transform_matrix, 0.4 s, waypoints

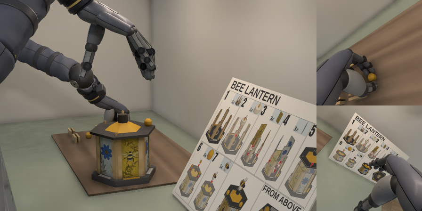R 554 -279 315, 0 0 -100, 100 0 0, 96, tips 15 -12 123, 21 106 124, 4 106 125, -13 107 122, -28 104 102. L 660 313 21, 0 0 -100, -97 -25 0, 19, tips 15 -30 125, 24 -63 126, 6 -65 125, -10 -40 66, -21 -39 59. Camera 386 -1223 470, 25 94 -22, 97 -26 -1
right matrix: -0.001 1.000 0.000 0.554 1.000 0.001 0.000 -0.279 0.000 0.000 -1.000 0.315; gripper: 0.096; thumb: 0.015 -0.012 0.123; index: 0.021 0.106 0.124; middle: 0.004 0.106 0.125; ring: -0.013 0.107 0.122; little: -0.028 0.104 0.102
left matrix: 0.254 -0.967 -0.002 0.660 -0.967 -0.254 0.000 0.313 0.000 0.002 -1.000 0.021; gripper: 0.019; thumb: 0.015 -0.030 0.125; index: 0.024 -0.063 0.126; middle: 0.006 -0.065 0.125; ring: -0.010 -0.040 0.066; little: -0.021 -0.039 0.059

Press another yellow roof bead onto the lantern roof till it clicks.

right matrix: 0.000 1.000 -0.001 0.554 1.000 0.000 0.000 -0.280 0.000 -0.001 -1.000 0.314
left matrix: 0.253 -0.967 -0.002 0.659 -0.967 -0.253 0.001 0.312 -0.001 0.001 -1.000 0.019; gripper: 0.000; thumb: 0.015 -0.034 0.124; index: 0.023 -0.060 0.125; middle: 0.006 -0.060 0.125; ring: -0.010 -0.040 0.067; little: -0.021 -0.039 0.060
